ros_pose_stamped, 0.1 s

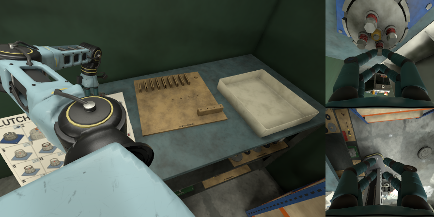R 434 -259 274, 0 0 -100, -30 -96 0, 15, tips 19 -16 131, 19 15 131, -19 16 131, -19 -16 131. L 55 684 121, -41 -12 -91, 29 -96 0, 7, tips 20 11 130, 19 -12 131, -19 -4 128, -19 5 128. Base. Head 58 49. Camera 93 68 636, 34 56 -75, 85 -52 0
right_pose: {position: {x: 0.4340, y: -0.2586, z: 0.2735}, orientation: {x: 0.989, y: -0.150, z: 0.001, w: 0.001}}
right_gripper: {position: 0.0147}
right_thumb: {thumb_x: 0.0186, thumb_y: -0.0156, thumb_z: 0.1306}
right_index: {index_x: 0.0186, index_y: 0.0154, index_z: 0.1310}
right_middle: {middle_x: -0.0186, middle_y: 0.0158, middle_z: 0.1307}
right_ring: {ring_x: -0.0186, ring_y: -0.0156, ring_z: 0.1307}
left_pose: {position: {x: 0.0547, y: 0.6837, z: 0.1210}, orientation: {x: 0.966, y: 0.143, z: -0.215, w: 0.032}}
left_gripper: {position: 0.0068}
left_thumb: {thumb_x: 0.0199, thumb_y: 0.0107, thumb_z: 0.1298}
left_index: {index_x: 0.0186, index_y: -0.0122, index_z: 0.1307}
left_middle: {middle_x: -0.0186, middle_y: -0.0044, middle_z: 0.1279}
left_ring: {ring_x: -0.0186, ring_y: 0.0050, ring_z: 0.1278}
base: {forward: 0.0000, left: 0.0000, turn_left: 0.000}
head: {pan: 1.020, tilt: 0.850}

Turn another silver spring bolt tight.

right_pose: {position: {x: 0.4337, y: -0.2585, z: 0.2737}, orientation: {x: 0.989, y: -0.150, z: 0.002, w: 0.001}}
right_thumb: {thumb_x: 0.0186, thumb_y: -0.0156, thumb_z: 0.1304}
right_index: {index_x: 0.0186, index_y: 0.0152, index_z: 0.1309}
right_ring: {ring_x: -0.0186, ring_y: -0.0153, ring_z: 0.1303}
left_pose: {position: {x: 0.0545, y: 0.6842, z: 0.1212}, orientation: {x: 0.968, y: 0.128, z: -0.216, w: 0.029}}
left_gripper: {position: 0.0000}
left_thumb: {thumb_x: 0.0182, thumb_y: -0.0152, thumb_z: 0.1148}
left_index: {index_x: 0.0206, index_y: 0.0288, index_z: 0.0977}
left_middle: {middle_x: -0.0186, middle_y: 0.0276, middle_z: 0.1019}
left_ring: {ring_x: -0.0186, ring_y: -0.0262, ring_z: 0.1030}
base: {forward: 0.0001, left: -0.0002, turn_left: 0.000}
head: {pan: 1.019, tilt: 0.850}
